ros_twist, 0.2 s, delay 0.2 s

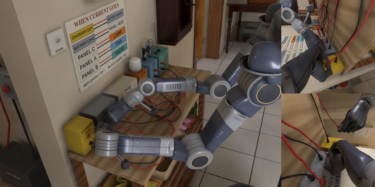R 645 217 67, 73 -1 -68, 0 100 0, 1, tips 19 34 106, 19 57 107, 6 43 66, -9 40 59, -21 40 53. L 605 355 89, 77 0 -63, 0 100 0, 1, tips 18 -35 107, 18 -57 108, 6 -46 63, -10 -44 56, -22 -42 51. Base. Camera 61 919 757, 43 -74 -52, -88 -46 -7

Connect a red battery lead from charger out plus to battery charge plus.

right_twist: {linear: {x: 0.027, y: -0.003, z: -0.001}, angular: {x: 0.00, y: 0.00, z: 0.00}}
right_gripper: {position: 0.000}
right_thumb: {thumb_x: 0.002, thumb_y: 0.016, thumb_z: -0.015}
right_index: {index_x: 0.000, index_y: -0.019, index_z: -0.013}
right_middle: {middle_x: 0.000, middle_y: 0.005, middle_z: -0.002}
right_ring: {ring_x: 0.000, ring_y: 0.000, ring_z: 0.000}
right_little: {little_x: 0.000, little_y: 0.000, little_z: 0.000}
left_twist: {linear: {x: 0.002, y: 0.000, z: -0.001}, angular: {x: 0.00, y: 0.00, z: 0.00}}
left_gripper: {position: 0.001}
left_thumb: {thumb_x: 0.000, thumb_y: 0.000, thumb_z: 0.000}
left_index: {index_x: 0.000, index_y: 0.000, index_z: 0.000}
left_middle: {middle_x: 0.000, middle_y: 0.000, middle_z: 0.000}
left_ring: {ring_x: 0.000, ring_y: 0.000, ring_z: 0.000}
left_little: {little_x: 0.000, little_y: 0.000, little_z: 0.000}
cmd_vel: {linear: {x: 0.000, y: 0.000}, angular: {z: 0.00}}
